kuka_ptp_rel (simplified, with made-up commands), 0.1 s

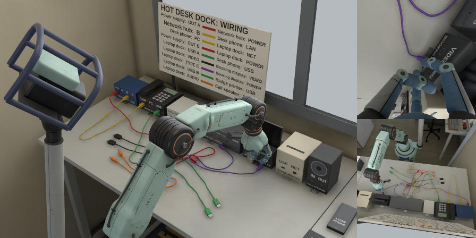R joints 8 23 71 3 64 -4, 609 -79 59, 14 -1 -99, 99 -9 14, 29, tips 0 29 102, 16 10 146, -17 10 147. Torso joints 41. Base. Camera -501 -759 1179, 59 56 -58, 65 -76 -7

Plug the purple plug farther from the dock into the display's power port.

PTP_REL {A1 -0.02, A2 0.61, A3 -0.44, A4 -0.09, A5 0.31, A6 -0.65}
GRIP(28.5)
